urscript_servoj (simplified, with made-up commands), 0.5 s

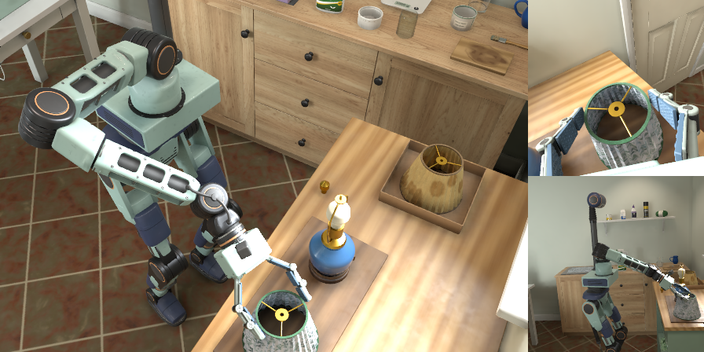R joints 77 73 67 115 -153 36 -89, 651 -222 129, 82 -11 -55, -14 -99 0, 116. Torso joints 407. Base. Camera 957 -636 1174, -43 49 -76, 75 66 0
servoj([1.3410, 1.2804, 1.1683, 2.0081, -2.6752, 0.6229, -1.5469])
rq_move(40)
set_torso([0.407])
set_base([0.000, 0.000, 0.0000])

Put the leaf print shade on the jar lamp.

servoj([1.3467, 1.1439, 1.2298, 2.0414, -2.5253, 0.6263, -1.5465])
rq_move(46)
